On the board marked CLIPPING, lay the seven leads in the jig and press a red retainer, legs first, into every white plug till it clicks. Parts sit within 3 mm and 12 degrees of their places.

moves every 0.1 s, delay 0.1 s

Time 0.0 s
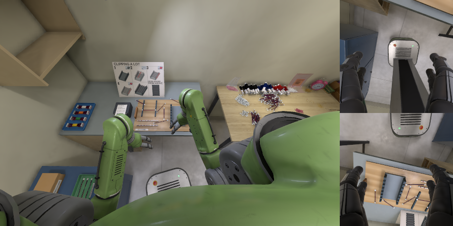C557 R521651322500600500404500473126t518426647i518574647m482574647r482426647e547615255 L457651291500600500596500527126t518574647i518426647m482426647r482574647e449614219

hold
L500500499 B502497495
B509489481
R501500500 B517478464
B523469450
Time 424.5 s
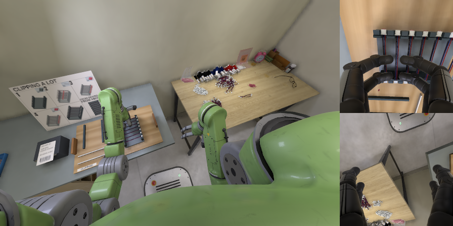C557 R537649309500599510400499503126t518421644i518579644m482579644r482422644e550620235 L432664335500600500539500408010t518513631i518487631m482486631r482513631e445628263

hold
hold
L501499500
Le501491496
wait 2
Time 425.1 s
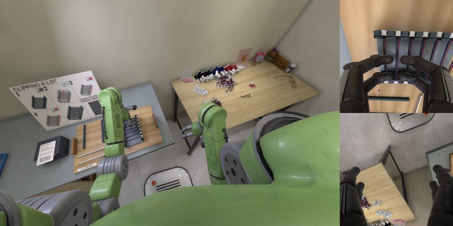C557 R537649309500599510400500503126t518421644i518579644m482579644r482422644e550620235 L432664335500600500539500408010t518513631i518487631m482486631r482513631e445627263

Le501494496
Le501494496
Le500494496
L500498499
L500494499
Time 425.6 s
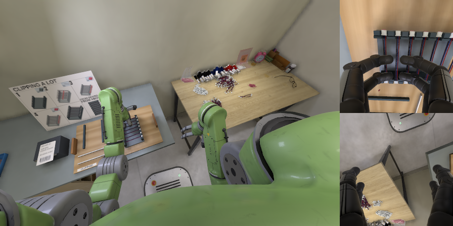C557 R537649309500599510400500503126t518421644i518579644m482579644r482422644e550620235 L432664335500600500539500408010t518513631i518487631m482486631r482513631e445626263

L500488499
L501486499
L501487499
L500492499
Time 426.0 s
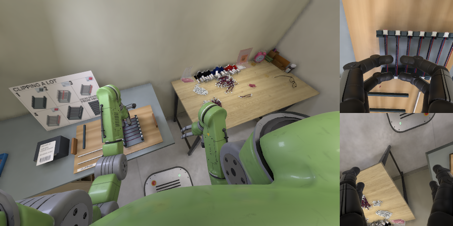C557 R537649309500599510400500503126t518421644i518579644m482579644r482422644e550620235 L432659335500600500539500408010t518513631i518487631m482486631r482513631e445624263

hold
L500499499
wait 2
L502500501 B499501500
L504499503 B498503501
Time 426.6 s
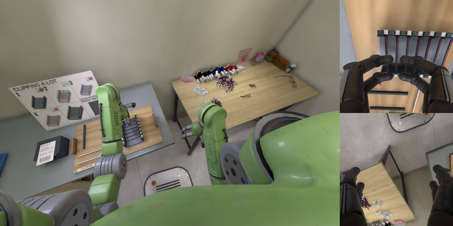C557 R537649309500599510400500503126t518421644i518579644m482579644r482422644e550620235 L432658335500600500539500408010t518513631i518487631m482486631r482513631e445622263

L505499505 B496505502
L506499506501501500500 B495507502
L508499508 B493509502
L510499510 B492511503
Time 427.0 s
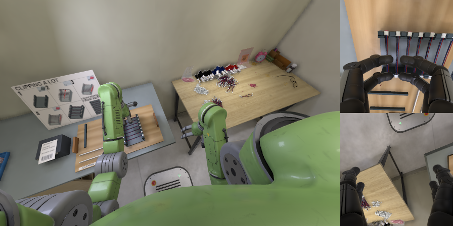C557 R537649309500599510400499503126t518421644i518579644m482579644r482422644e550620234 L434658337500600500538500408010t518513631i518487631m482486631r482513631e445622265

L511500511 B492511504
L511499512500501500500 B491512504
L512499513 B491512503
L512499511 B491512503
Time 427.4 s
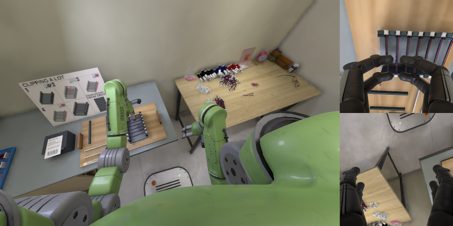C557 R537649309500599510400500503126t518421644i518579644m482579644r482422644e550620235 L439658343500600500538500407010t518513631i518487631m482486631r482513631e446622270

L512499510501501499500 B492511503
L510499510 B493510503
L509499509 B494509503
L508500507 B495507502
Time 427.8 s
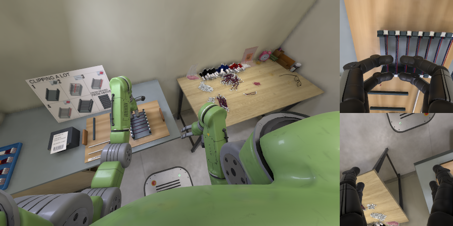C557 R537649309500599510400500503126t518421644i518579644m482579644r482422644e550621235 L444658348500600500537500407010t518513631i518487631m482486631r482513631e448621275

L505500504500501500500 B496505502
L503499502
hold
hold
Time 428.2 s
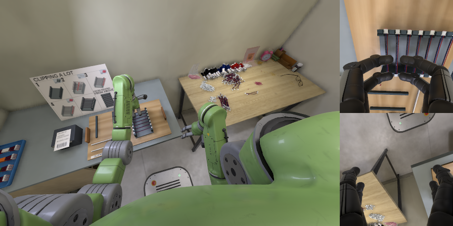C557 R537649309500599510400500503126t518421644i518579644m482579644r482422644e550620235 L446658350501600500536500407010t518513631i518487631m482486631r482513631e449621278

hold
hold
hold
L496506499500500499500t500497500i500502500m500502500r500498500
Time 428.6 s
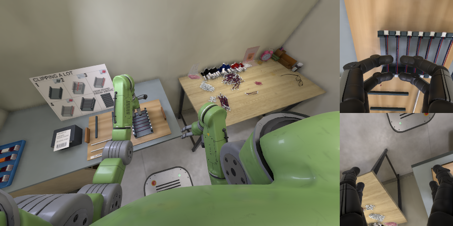C557 R537649309500599510400499503126t518421644i518579644m482579644r482422644e550620234 L446658350500600500536500407010t518513631i518487631m482486631r482513631e448621277

L490513499501500498500t500494500i500505500m500505500r500495500e495506498
L475512500502499497500m500505500r500495500e488504496
L461507500502498496500t500496500i500505500m500505500r500495500
L451506499502498495500t500496500i500505500m500505500r500495500
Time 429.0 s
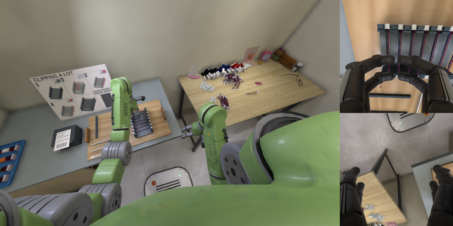C557 R537649309500599510400499503126t518421644i518579644m482579644r482422644e550621234 L441662350503600501536500407002t518508631i518490631m482490631r482510631e446623276

L447508499502499495500t500501500i500501500m500501500r500499500
L451513500502499496500t500498498i500504497m500504497r500496497
L459518500502499496500t500498498i500504497m500504497r500496497
L470517500502499497500t500496497i500507496m500507496r500493496
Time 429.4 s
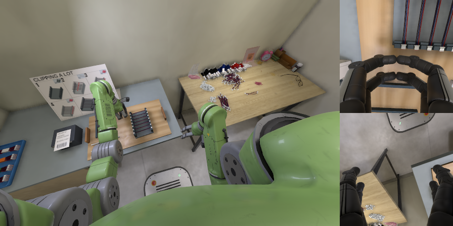C557 R537649309500599510400499503126t518421644i518579644m482579644r482422644e550621234 L420666350511599504538499408000t518507630i518493631m482493631r482507631e436623277

L481512500502499498500t500498500i500503499m500503499r500496499
L491506499t500498500i500503499m500503499r500497499
hold
Lt500498499
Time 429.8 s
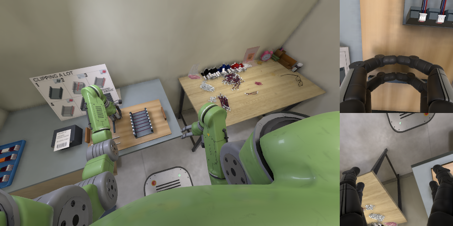C557 R537649309500599510400500503126t518421644i518579644m482579644r482422644e550621234 L410672351515599506539500408000t518506631i518494630m482493630r482506631e431624277

hold
L500500499t500499498i500503498
L500502500
L500504500t500499499m500503498
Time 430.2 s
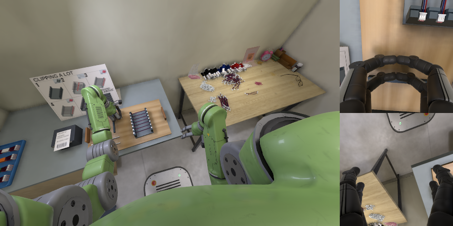C557 R537649309500599510400500503126t518421644i518579644m482579644r482422644e550621234 L410672350514599506539500408000t518506630i518494630m482493630r482506631e431625277

L501506500
L501508500i500502499m500502499
L506506503r500498498
L509502506
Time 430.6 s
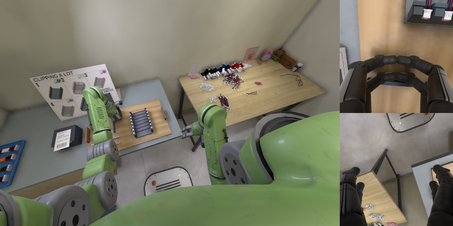C557 R537649309500599510400500503126t518421644i518579644m482579644r482422644e550621234 L410675351514599506539500408000t518507630i518494630m482493630r482506630e431625277

L509495506
L507491505
L505489503
L503489500
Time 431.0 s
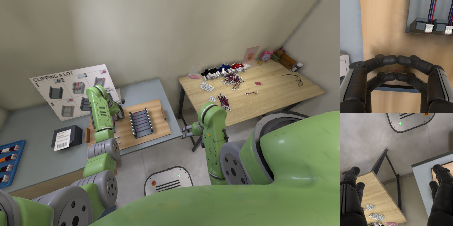C557 R537649309500599510400500503126t518421644i518579644m482579644r482422644e550621234 L414674354514599506539500408000t518507630i518494630m482493630r482506630e432624279

L501491500
L501493500
hold
hold
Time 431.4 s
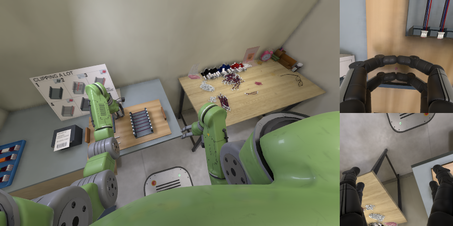C557 R537649309500599510400500503126t518421644i518579644m482579644r482422644e550621234 L414671354514599506540500408000t518507630i518494630m482493630r482506630e432623280

hold
Lt500500499i500501499m500501499r500499499
L500500498t500503500i500497500m500497500r500503500
L500500497t500506500i500493500m500493500r500507500
L500500497t500507501i500492501m500493501r500508501
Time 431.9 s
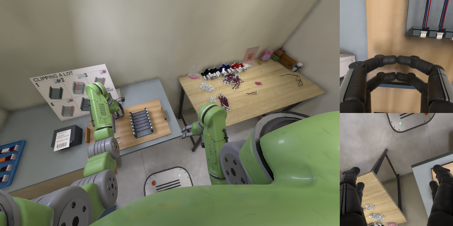C557 R537649309500599510400500503126t518421644i518579644m482579644r482422644e550621234 L414671354514599506539500408000t518508630i518493630m482493630r482507630e432623279

L500501498500503501500r500506501
L500501498500506501500t500502500i500497500m500498500
L500501498501511502500r500501500
L500501497501515502500t500499500i500501500r500499500
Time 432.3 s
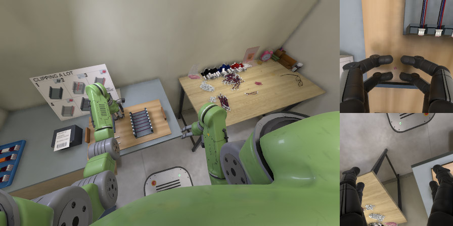C557 R537649309500599510400500503126t518421644i518579644m482579644r482422644e550621234 L414671353513599505535500406012t518514631i518486631m482486631r482514631e433624279

L500501496500518502500i500501500
L500502496500518503500
L500502497501518503500
L500502496501518502500
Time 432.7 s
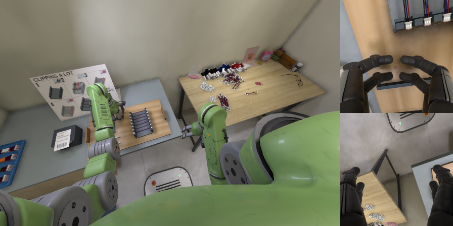C557 R537649309500599510400500503126t518421644i518579644m482579644r482422644e550621234 L414672352511599503511502401011t518514631i518486631m482486630r482514631e433623279

L500502496500518502500
L500502497500518502500
L500501497500518502500
L500501497500518502500
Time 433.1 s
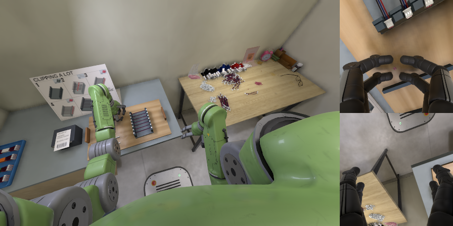C557 R537649309500599510400500503126t518421644i518579644m482579644r482422644e550621234 L414673351509600501483503401011t518514631i518487631m482486630r482513631e434623278

L500501497500518502500
L500501497500517501500
L500501498499517501500
L500501498499517502500
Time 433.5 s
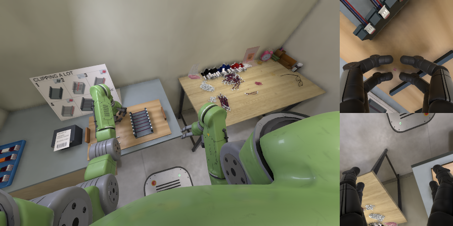C557 R537649309500599510400500503126t518421644i518579644m482579644r482422644e550621234 L414674350506600499458502409011t518514631i518487631m482486630r482513631e434622278

L500500498500513501500
L501501498500508500500
L501500499500504500500
hold
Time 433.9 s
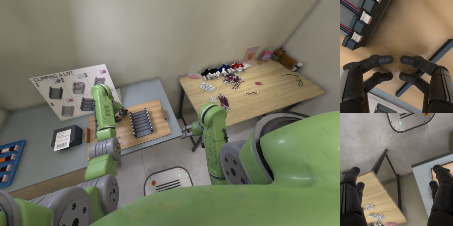C557 R537649309500599510400500503126t518421644i518579644m482579644r482422644e550621234 L414675349504600497441500420011t518514631i518487631m482486630r482513631e435622278

L500499499
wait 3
L500500500
L500502500500501500500
L500503500
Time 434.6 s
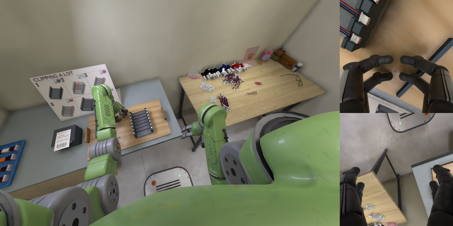C557 R537649309500599510400500503126t518421644i518579644m482579644r482422644e550621234 L414675349504600497440500420011t518514631i518487631m482486630r482513631e435622279

L500504500
L500504500
L500503499
hold
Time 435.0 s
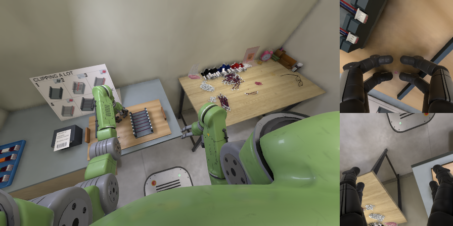C557 R537649309500599510400500503126t518421644i518579644m482579644r482422644e550621234 L413677350504600497439500421011t518514631i518487631m482486630r482513631e435622279

hold
hold
Lt500495500i500505500m500505500r500495500
hold
Li500505500m500505500r500495500
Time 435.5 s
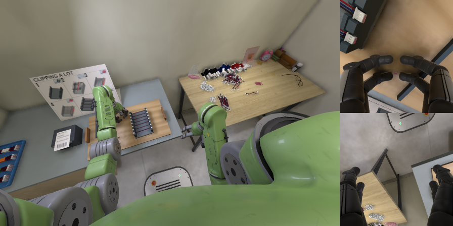C557 R537649309500599510400500503126t518421644i518579644m482579644r482422644e550621234 L413677350504600497439500421009t518512631i518487631m482487630r482513631e435622279

Lt500496500i500505500m500505500r500495500
Li500505500m500505500r500495500
Lt500496500m500500499r500499500
L500496499t500500498i500502498m500503497r500496497
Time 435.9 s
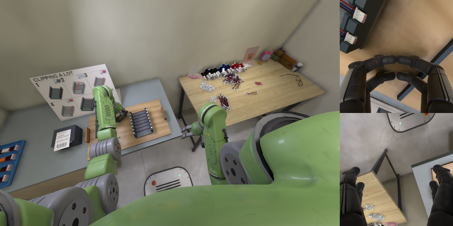C557 R537649309500599510400500503126t518421644i518579644m482579644r482422644e550621234 L413677350504600497439500421000t518507631i518493631m482491632r482508632e435622279

L501493499t500500498i500502498m500504497
L500489499r500496497
L500489499
L500492500i500502499
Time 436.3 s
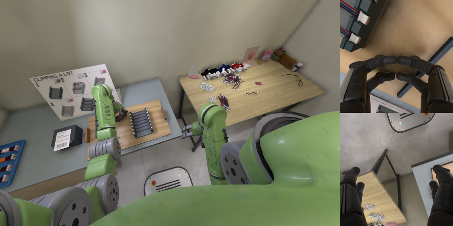C557 R537649309500599510400500503126t518421644i518579644m482579644r482422644e550621234 L413675350504600497439500421000t518508630i518494630m482491631r482508631e435621279

hold
hold
hold
hold
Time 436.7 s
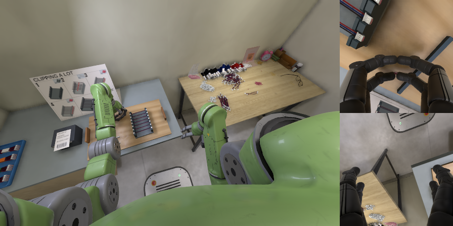C557 R537649309500599510400500503126t518421644i518579644m482579644r482422644e550621234 L413673350504600497439500421000t518508630i518494630m482491631r482508631e435621279

hold
Le500504500
L501499498
L501499497
L500499495
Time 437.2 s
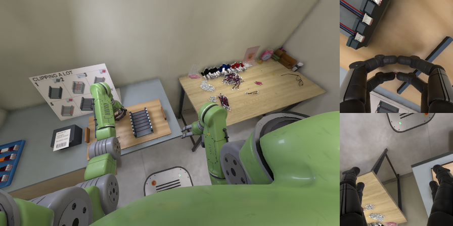C557 R537648309500599510400500503126t518421644i518579644m482579644r482422644e550620234 L414672349504600497439500421000t518508630i518494630m482491631r482508631e435621279

L500500493
L501499492500502501500
L501499491500505501500
L501499490500509500500
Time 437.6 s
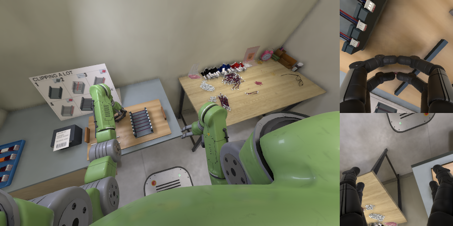C557 R537648309500599510400500503126t518421644i518579644m482579644r482422644e550620234 L414672347504600497437500422000t518508630i518494630m482491631r482508631e435622277

L500500488500514500500
L500500487501517500500
L501500485501519500500
L501499484500519500500
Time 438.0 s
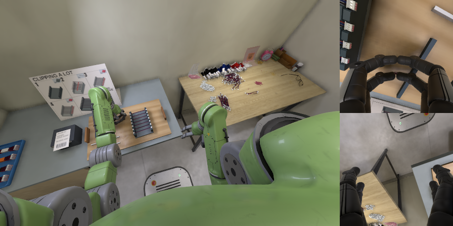C557 R537648309500599510400500503126t518421644i518579644m482579644r482422644e550620234 L414672342503600498422501437000t518508630i518494630m482491631r482508631e436623272

L501499483500519500500
L501500482500520500500
L501500481500520501500
L501500481500519501500
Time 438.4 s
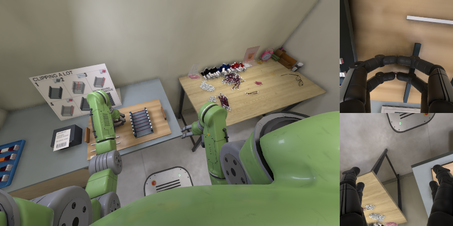C557 R537648309500599510400500503126t518421644i518579644m482579644r482422644e550620235 L414672335502600497407501463000t518508630i518494630m482491631r482508631e438624266

L502500481500519500500
L502499481500519500500
L501500480500519500500
L501500480500519500500
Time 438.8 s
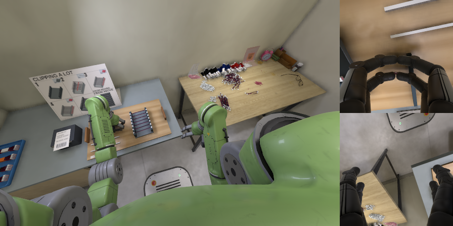C557 R537648309500599510400500503126t518421644i518579644m482579644r482422644e550620235 L415672327500600498400500492000t518508630i518494630m482491631r482508631e441625258

L501500481499519500500
L501499481499519501500
L501500481500519501500
L501500481500519500500
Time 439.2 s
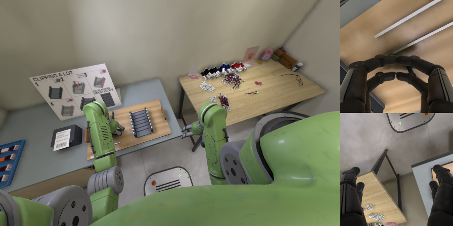C557 R537648309500599510400500503126t518421644i518579644m482579644r482422644e550620235 L415672318499600498402499521000t518508630i518494630m482491631r482508631e443624251

L501500482499519500500
L501500482499519501500
L501500483499519501500
L501500485499519500500
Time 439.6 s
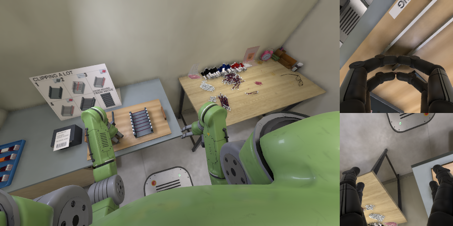C557 R537648309500599510400500503126t518421644i518579644m482579644r482422644e550620235 L415672311498600498412499548000t518508630i518494630m482491631r482508631e446624243

L501499487499519500500
L501500488499519500500
L501500489499519500500
L501500490500519500500
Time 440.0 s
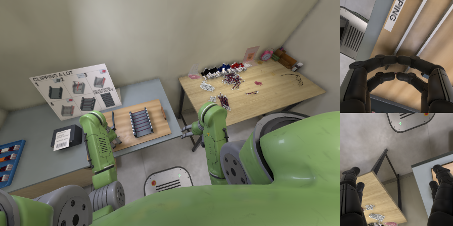C557 R537648309500599510400500503126t518421644i518579644m482579644r482422644e550620235 L416672305497600497430500571000t518508630i518494630m482491631r482508631e448622238

L500499492500519501500
L500500493499517501500
L500499500500500500500
hold
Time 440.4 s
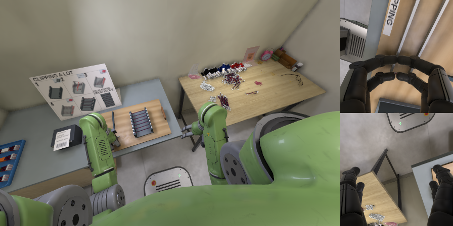C557 R537648309500599510400499503126t518421644i518579644m482579644r482422644e550620235 L416672304497600498440499580000t518508630i518494630m482491631r482508631e449622235

L500500500500500500500
hold
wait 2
L498500504500504500500
L496500508500509500500
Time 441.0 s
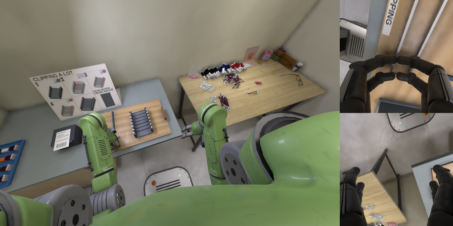C557 R537648309500599510400500503126t518421644i518579644m482579644r482422644e550620235 L416672304497600498440499580000t518508630i518494630m482491631r482508631e449622236

L495500513500513501500
L494499516500516501500
L494499514499515500500
L495500511500511500500
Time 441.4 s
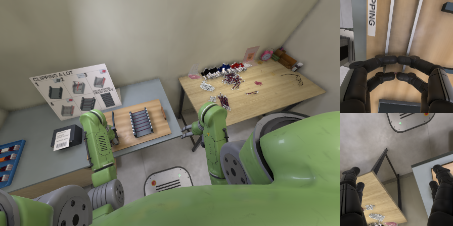C557 R537648309500599510400499503126t518421644i518579644m482579644r482422644e550620235 L414672309496600498456499590000t518508630i518494630m482491631r482508631e447621240

L498500506500506500500
hold
hold
L500499499
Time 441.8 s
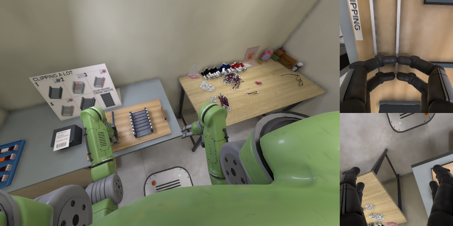C557 R537648309500599510400500503126t518421644i518579644m482579644r482422644e550620235 L412672312496600498466501594000t518508630i518494630m482491631r482508631e445620243

hold
L500501500
L500503500
L500504500
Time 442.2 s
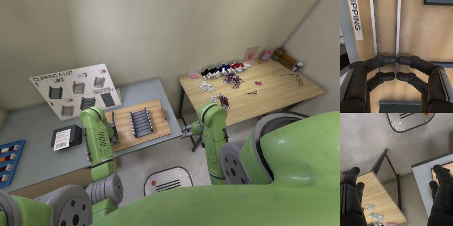C557 R537648309500599510400500503126t518421644i518579644m482579644r482422644e550620235 L412672312496600498466500594000t518508630i518494630m482491631r482508631e445620243

L500504500
hold
hold
hold
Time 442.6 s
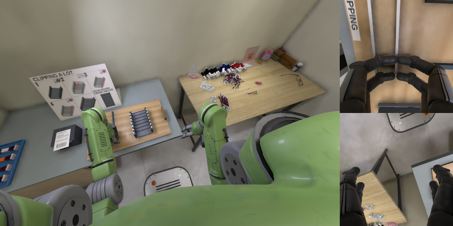C557 R537648309500599510400500503126t518421644i518579644m482579644r482422644e550620235 L412674312496600498466500594000t518508630i518494630m482491631r482508631e445621244

Li500501499m500504498r500497498
Lt500501500i500498500m500501499r500500499
L500500500t500504500i500495500m500498499r500503499
L500500500500500501500t500504501i500494501m500497500r500504500
L501499500500500503500r500504500
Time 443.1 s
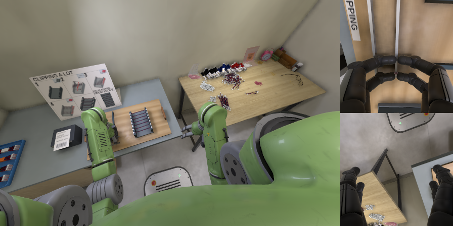C557 R537648309500599510400500503126t518421644i518579644m482579644r482422644e550620235 L412674312495600498466500594003t518510630i518491630m482490630r482509630e445621244

L502498499499500505500
L502497499497500509500i500499500m500499500
L502496500495500513500
L503496500494500515500
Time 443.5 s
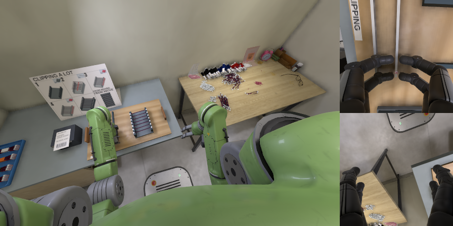C557 R537648309500599510400500503126t518421644i518579644m482579644r482422644e550620235 L412673312485599495466500594008t518512631i518488631m482488631r482512631e446621243

L503496500495500515500
L503496500495500515500
L502497500495500515500
L502497500496500511500
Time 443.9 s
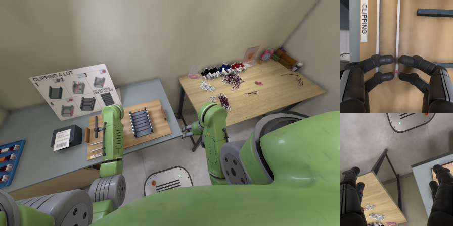C557 R537648309500599510400500503126t518421644i518579644m482579644r482422644e550620235 L413671312463592487466500594008t518512631i518488631m482488631r482512631e448620244

L502498500498500507500
L501498500499500504500
hold
hold
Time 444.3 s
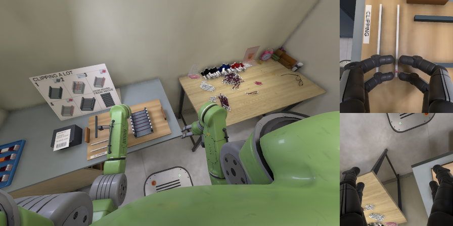C557 R537648309500599510400500503126t518421644i518579644m482579644r482422644e550620235 L413670312455588484466500594008t518512631i518488631m482488631r482512631e449620246

hold
L500502500
L500504500
L500504500500501500500
L500503500
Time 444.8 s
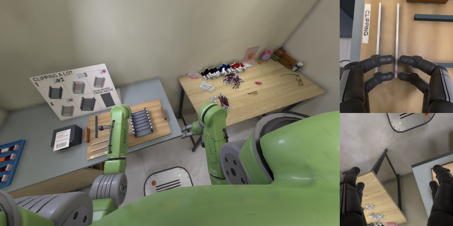C557 R537648309500599510400499503126t518421644i518579644m482579644r482422644e550620235 L413672313455588484466500594008t518512631i518488631m482488631r482512631e449620246

L500502499
hold
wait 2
Lt500494500i500505500m500505500r500495500
hold
